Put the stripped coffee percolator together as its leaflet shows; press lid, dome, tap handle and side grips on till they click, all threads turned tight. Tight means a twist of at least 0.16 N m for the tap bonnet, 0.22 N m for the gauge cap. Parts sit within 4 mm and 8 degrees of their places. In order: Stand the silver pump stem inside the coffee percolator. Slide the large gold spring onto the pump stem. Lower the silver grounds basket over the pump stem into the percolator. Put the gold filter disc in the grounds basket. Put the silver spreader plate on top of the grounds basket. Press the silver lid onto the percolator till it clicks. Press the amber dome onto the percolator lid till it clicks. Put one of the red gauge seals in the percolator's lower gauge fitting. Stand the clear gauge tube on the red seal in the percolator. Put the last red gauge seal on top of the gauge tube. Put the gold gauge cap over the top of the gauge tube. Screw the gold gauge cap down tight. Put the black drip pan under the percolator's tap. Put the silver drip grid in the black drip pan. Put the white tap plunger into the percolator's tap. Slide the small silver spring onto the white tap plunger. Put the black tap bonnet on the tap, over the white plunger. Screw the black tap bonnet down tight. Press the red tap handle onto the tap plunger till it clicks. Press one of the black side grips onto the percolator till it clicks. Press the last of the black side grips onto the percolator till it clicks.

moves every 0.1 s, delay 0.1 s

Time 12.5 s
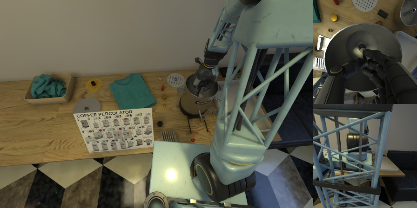C560 R570669382508600506590491542010t500484676i530506676m500518679r470504676e542510309

Rt500493500i500510501m500506499r500510501
Rt500493500i500512501r500514501
Ri500510501m500503500
Ri500506501m500499500r500508501
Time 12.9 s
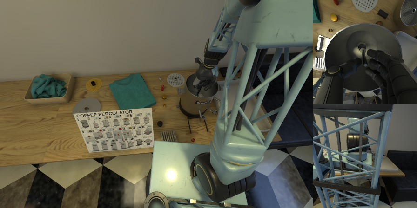C560 R570669382508600506590491542021t500478676i530516677m500523678r470515677e542510309

Rt500499500
Rm500498500
Ri500501500
Rm500499500
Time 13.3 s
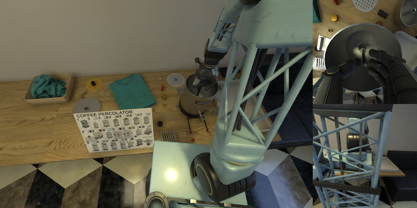C560 R570669382508600506590491542021t500477676i530519678m500522678r470520678e542510309

hold
hold
R500484500t500496500i500505500m500504500r500504500
R500469503t500494500i500507500m500506500r500507500
